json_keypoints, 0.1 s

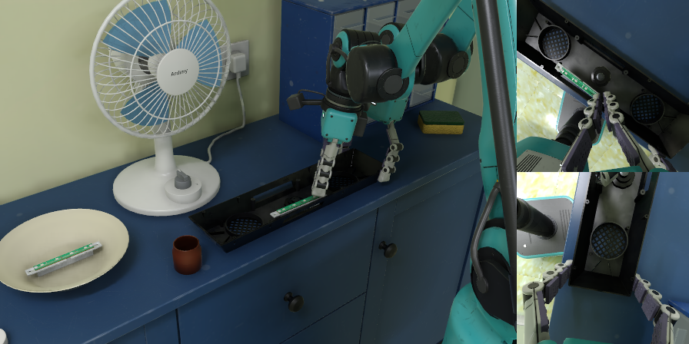R 406 -290 23, 8 23 -97, 95 -32 0, 100. L 425 -139 50, 13 13 -98, 48 -88 -5, 5. Camera 37 644 599, 48 -71 -52, -83 -56 0
{"right": {"points": [396.8, -317.8, 139.4, 349.3, -270.8, 23.0, 463.3, -309.1, 23.2]}, "left": {"points": [409.5, -154.5, 167.9, 431.2, -150.2, 49.2, 419.2, -128.3, 50.5]}}

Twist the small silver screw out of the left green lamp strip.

{"right": {"points": [396.7, -317.3, 139.8, 351.5, -270.8, 23.5, 460.9, -308.2, 23.5]}, "left": {"points": [408.9, -154.9, 169.7, 433.9, -158.5, 50.7, 416.2, -122.2, 52.7]}}
